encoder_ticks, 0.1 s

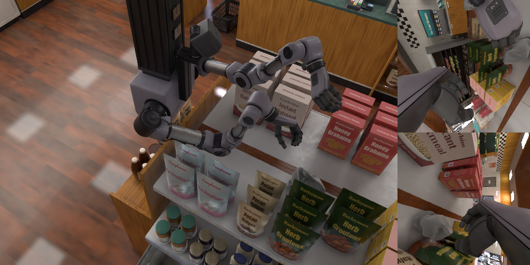R joints 58 -21 105 159 109 111, 610 -75 1606, 50 -52 -69, 69 73 -6, 25, tips 15 27 124, 22 67 125, 5 67 125, -13 67 122, -32 68 110. L joints 103 -18 46 23 -89 -93, 717 -7 1827, 89 0 -45, 12 97 23, 33, tips 15 -23 124, 23 -71 126, 5 -71 125, -13 -71 122, -33 -71 109. Torso joints 787. Base. Camera 633 -967 2736, -26 55 -79, 90 43 0
2711,1808,3248,3856,3287,3312,25,15,27,124,22,67,125,5,67,125,-13,67,122,-32,68,110,3223,1840,2570,2310,1031,985,33,15,-23,124,23,-71,126,5,-71,125,-13,-71,122,-33,-71,109,787,0,0,2048

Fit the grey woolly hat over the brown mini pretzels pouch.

2733,1807,3260,3854,3278,3314,26,15,26,124,22,67,125,5,67,125,-13,67,122,-32,68,110,3230,1839,2590,2308,1030,988,33,15,-23,124,22,-71,125,5,-71,125,-13,-71,122,-33,-71,109,787,0,0,2048
